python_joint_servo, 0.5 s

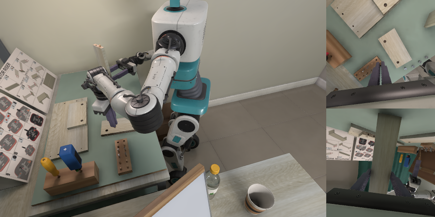R joints 18 29 -53 109 -88 12 120, 432 97 959, 42 91 0, -91 42 0, 70. L joints 100 96 -110 135 82 -84 40, 278 376 907, 0 0 -100, 0 -100 0, 6. Torso joints 383. Base. Camera -105 863 1534, 20 -69 -69, -97 -25 -4
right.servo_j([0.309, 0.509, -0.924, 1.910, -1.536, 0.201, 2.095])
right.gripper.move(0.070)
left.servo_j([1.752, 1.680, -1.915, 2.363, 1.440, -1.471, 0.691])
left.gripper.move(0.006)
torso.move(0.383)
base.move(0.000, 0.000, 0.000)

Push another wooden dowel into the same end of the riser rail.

right.servo_j([0.308, 0.507, -0.924, 1.909, -1.535, 0.201, 2.092])
right.gripper.move(0.060)
left.servo_j([1.883, 1.300, -1.700, 2.052, 1.726, -1.687, 0.753])
left.gripper.move(0.000)
